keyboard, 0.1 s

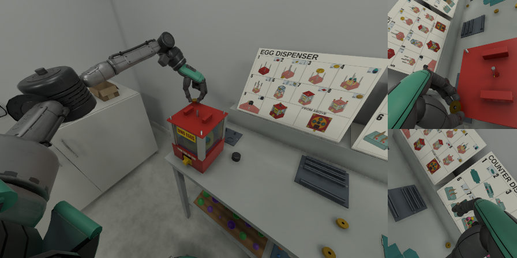R 569 220 97, -1 100 0, 16 1 99, 96, tips 15 -12 123, 24 106 124, 6 106 126, -10 41 66, -22 39 60. L -9 282 521, -3 100 -1, -100 -3 7, 18, tips 18 -28 125, 23 -60 125, 6 -61 125, -10 -42 57, -22 -41 51. Base. Head 25 34. Camera 1307, -3 65 76, 100 5 0

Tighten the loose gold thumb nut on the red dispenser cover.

R> x1 L> e6 x13 thumb 2 6 2 index 0 -2 1 middle 0 -2 1 ring 1 1 1
